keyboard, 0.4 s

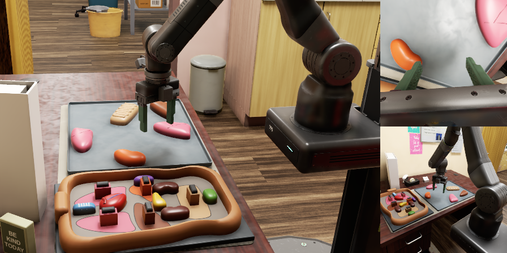R -61 560 1219, 1 100 -1, 76 0 65, 78. Camera 1401, 2 42 91, 100 -5 0

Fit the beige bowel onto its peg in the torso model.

> a55 f2 w104 e26
